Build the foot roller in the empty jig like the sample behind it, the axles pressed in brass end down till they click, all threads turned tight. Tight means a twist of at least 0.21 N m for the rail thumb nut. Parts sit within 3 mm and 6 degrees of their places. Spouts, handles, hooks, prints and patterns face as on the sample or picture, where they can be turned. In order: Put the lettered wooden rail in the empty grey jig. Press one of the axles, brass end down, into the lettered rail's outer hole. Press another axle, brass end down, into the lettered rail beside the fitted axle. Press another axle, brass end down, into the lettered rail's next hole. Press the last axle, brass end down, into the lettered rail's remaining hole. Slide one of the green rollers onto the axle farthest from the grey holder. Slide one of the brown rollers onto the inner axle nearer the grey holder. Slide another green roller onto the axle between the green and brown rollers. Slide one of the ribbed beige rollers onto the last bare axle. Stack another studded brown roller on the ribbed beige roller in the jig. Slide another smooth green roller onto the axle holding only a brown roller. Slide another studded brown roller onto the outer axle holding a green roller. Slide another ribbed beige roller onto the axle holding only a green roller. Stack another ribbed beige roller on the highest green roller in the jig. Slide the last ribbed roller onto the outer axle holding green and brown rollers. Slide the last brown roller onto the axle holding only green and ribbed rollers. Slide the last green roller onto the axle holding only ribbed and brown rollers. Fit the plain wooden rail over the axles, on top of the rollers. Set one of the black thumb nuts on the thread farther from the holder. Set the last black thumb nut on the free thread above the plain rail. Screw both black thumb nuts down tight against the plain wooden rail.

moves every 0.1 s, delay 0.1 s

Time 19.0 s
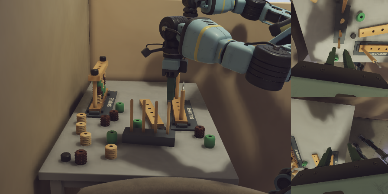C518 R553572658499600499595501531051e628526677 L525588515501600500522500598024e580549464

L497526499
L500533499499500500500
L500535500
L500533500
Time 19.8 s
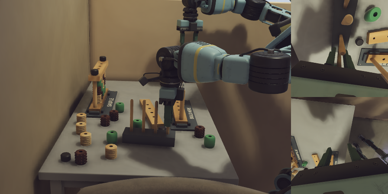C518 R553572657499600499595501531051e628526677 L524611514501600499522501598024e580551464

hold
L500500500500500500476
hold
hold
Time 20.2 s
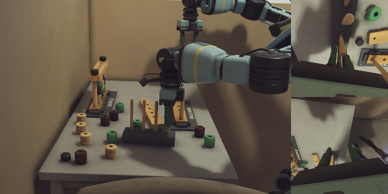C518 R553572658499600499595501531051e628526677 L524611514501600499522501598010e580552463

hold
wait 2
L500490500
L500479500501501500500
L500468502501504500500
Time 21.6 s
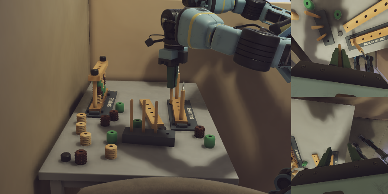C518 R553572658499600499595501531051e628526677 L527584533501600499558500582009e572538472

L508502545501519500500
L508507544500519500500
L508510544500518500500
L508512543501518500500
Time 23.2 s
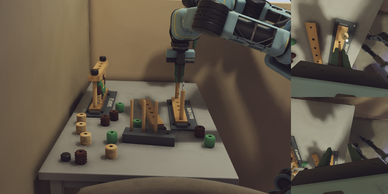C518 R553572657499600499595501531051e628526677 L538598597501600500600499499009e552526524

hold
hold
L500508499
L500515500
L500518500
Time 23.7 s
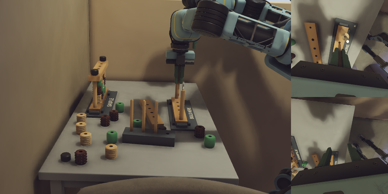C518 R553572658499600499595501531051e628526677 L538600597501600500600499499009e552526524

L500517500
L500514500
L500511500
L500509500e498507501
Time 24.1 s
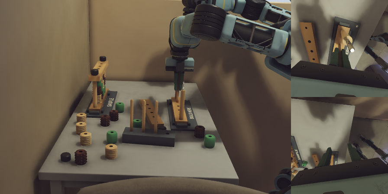C518 R553572658499600499595501531051e628526677 L538607597501600500600499499009e551529525

L500508500e498507501
L500507500
L500510500
hold
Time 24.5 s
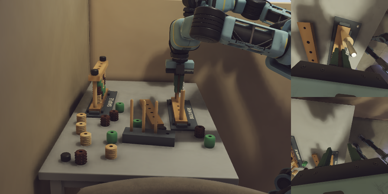C518 R554572657499600499595501531051e628526677 L539609597500600500600500499009e550531525

hold
L500505500
L500500500
hold
L500499500
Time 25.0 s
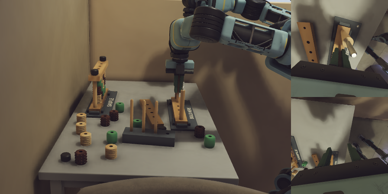C518 R553573658499600499595501531051e628526677 L538608597501600499600499499009e550531525

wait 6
L500499500
hold
hold
L500500500
L500501500499500500513
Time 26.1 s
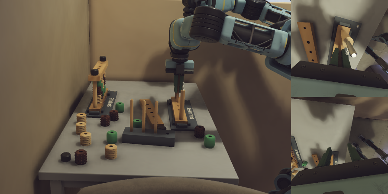C518 R553572658499600499595501531051e628526677 L538608597501600500600499499009e550530525

hold
hold
hold
L500499500
L500491500
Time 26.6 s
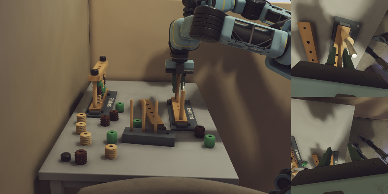C518 R553572658499600499595501531051e628526677 L538608597501600499600499499022e550530525

L500479500
L500465500
L500455500
L500452500
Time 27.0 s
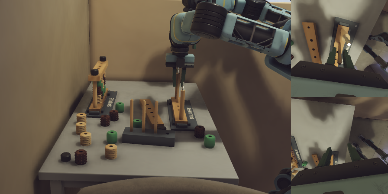C518 R553572658499600499595501531051e628526677 L538600597501600499600499499022e551526524

L499456497e506486494
L496464489
L493471478500500500503
L489478465
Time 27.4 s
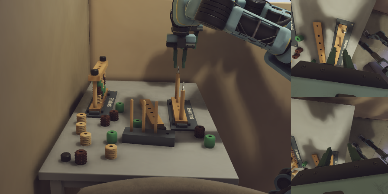C518 R553573658499600499595501531051e628526677 L537581595501600499600499499022e554520521

L486486454
L485494449
L484499448
L484503448e510518460
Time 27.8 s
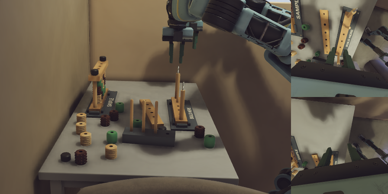C518 R553572657499600499595501531051e628526677 L532574576501600500600499499025e558520505

L485507449
L485510449
L485511449
L485512450
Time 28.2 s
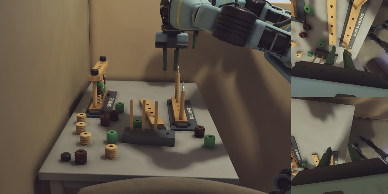C518 R553572657499600499595501531051e628526677 L525577554501600500600499499025e563528488

L485513451
L485514451
L486515452
L488514459
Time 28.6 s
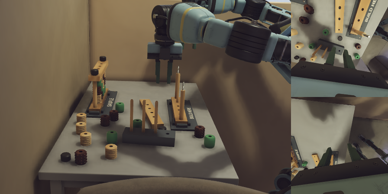C518 R553572658499600499595501531051e628526677 L519582531501600500600499499025e570536475

L490511468
L493507479
L496504488
L498501494
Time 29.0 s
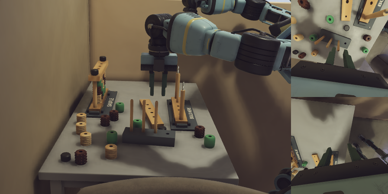C518 R553572657499600499595501531051e628526677 L514587517501600500600499499025e574542470

hold
hold
hold
hold
L500509500
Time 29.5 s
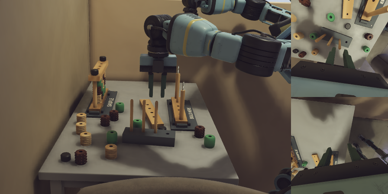C518 R553572658499600499595501531051e628526677 L514588515501600499600499499025e574542470

L501518500
L501527500
L500532500
L500535500
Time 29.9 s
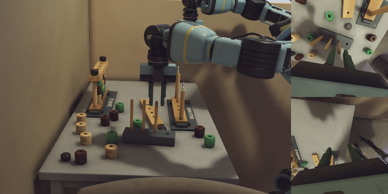C518 R553572657499600499595501531051e628526677 L514597516501600499600499499025e574544469

L500534500
L500527500
L500518500
L500509500
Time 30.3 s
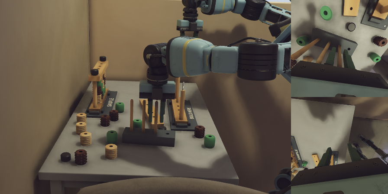C518 R553572657499600499595501531051e628526677 L514610515501600499600499499025e574546469

hold
hold
L500500500500500500475
hold
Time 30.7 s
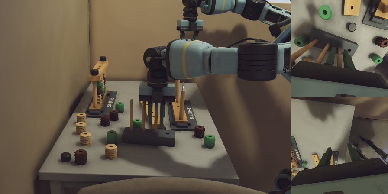C518 R553572658499600499595501531051e628526677 L514611515501600499600499499023e574546469

hold
hold
hold
hold
L500490500
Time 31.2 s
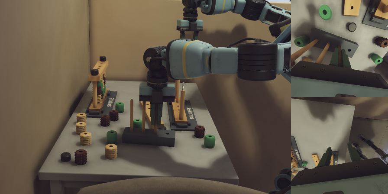C518 R553572658499600499595501531051e628526677 L514611515501600499600499499009e574546469

L500480500
L501469501
L502463504
L504465513e496495503
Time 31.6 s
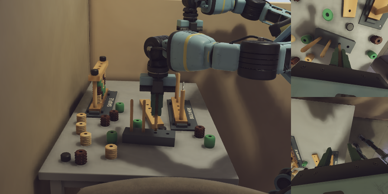C518 R553572657499600499595501531051e628526677 L514601516501600500600499499009e574545469

L508471524e493492508
L512480536
L515485545
L517493549
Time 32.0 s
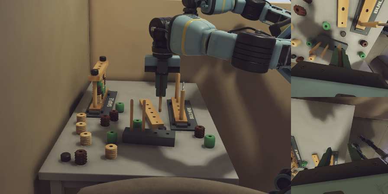C518 R553573657499600499595501531051e628526677 L518589528501600499600499499009e571541472

L517498551
L518503551
L518506551e483489528
L518508550
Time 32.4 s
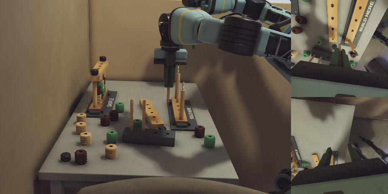C518 R553572658499600499595501531051e628526677 L526589550501600499600499499009e565533483

L517510551
L517511549
L517512548
L514511540e488499533
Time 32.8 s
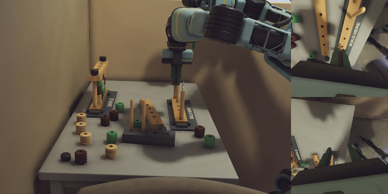C518 R553572658499600499595501531051e628526677 L534594572501600499600499499009e557528499

L510510531e491502526
L507507521
L504504512501500500500
L502501505
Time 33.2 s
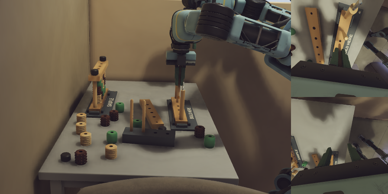C518 R553573658499600499595501531051e628526677 L538597585501600499600499499009e553527511

hold
hold
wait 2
L499508500
L499516500
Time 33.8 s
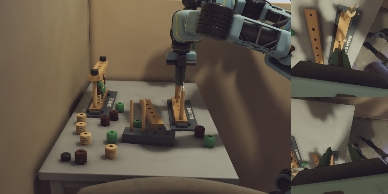C518 R553572658499600499595501531051e628526677 L538597586501600500600499499009e553527512

L500518500
L500517500
L500514500
L500511500
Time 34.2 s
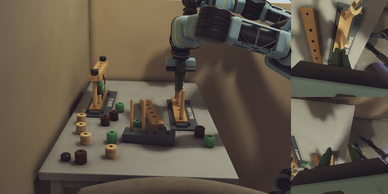C518 R553572658499600499595501531051e628526677 L538605586501600499600499499009e552530513

L500509500
L500509499
L500507500
L500509500
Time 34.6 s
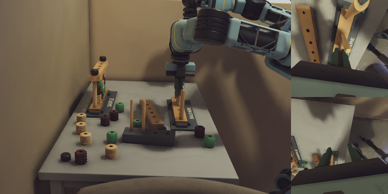C518 R553572657499600499595501531051e628526677 L538608585501600500600499499009e552531514

L500510500
hold
hold
L500503500
